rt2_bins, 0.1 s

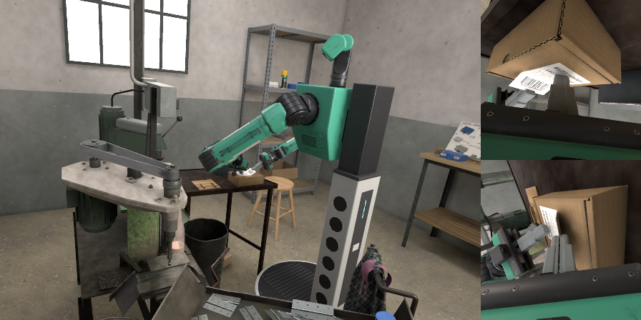R 591 -45 269, 17 85 -51, -9 -50 -86, 0. L 599 49 261, 37 -61 -70, 85 52 0, 0. Base. Camera -765 1164 836, 75 -60 -27, -60 -79 9

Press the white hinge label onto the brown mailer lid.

0 128 128 128 128 128 128 255 128 128 128 128 128 128 254 128 128 128
